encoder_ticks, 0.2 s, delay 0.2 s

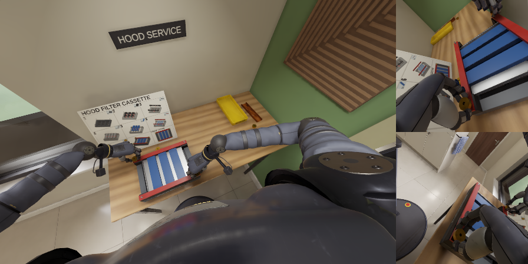R joints 40 48 -88 118 64 -43 -34, 281 -74 88, -1 0 -100, -14 99 0, 20, tips 15 30 124, 24 66 126, 6 65 125, -10 43 55, -22 42 51. L joints 39 55 -68 93 91 -44 -54, 455 220 88, 0 1 -100, -26 97 1, 20, tips 17 -29 124, 24 -65 125, 6 -64 125, -10 -43 56, -22 -41 51. Torso joints 930. Base. Head -18 58. Camera 114 -22 747, 50 -16 -85, -31 -95 0
2507,2598,1050,3388,2781,1557,1663,20,15,30,124,24,66,126,6,65,125,-10,43,55,-22,42,51,2488,2675,1276,3110,3082,1542,1429,20,17,-29,124,24,-65,125,6,-64,125,-10,-43,56,-22,-41,51,930,0,0,2048,1842,2708

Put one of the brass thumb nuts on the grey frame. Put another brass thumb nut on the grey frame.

2199,2599,1263,3496,2232,1480,2287,6,15,40,121,23,58,123,5,57,123,-10,43,55,-21,41,51,2592,2544,1241,2910,3209,1205,925,6,15,-38,122,23,-60,124,6,-59,123,-10,-43,56,-21,-41,52,930,0,0,2048,1841,2707
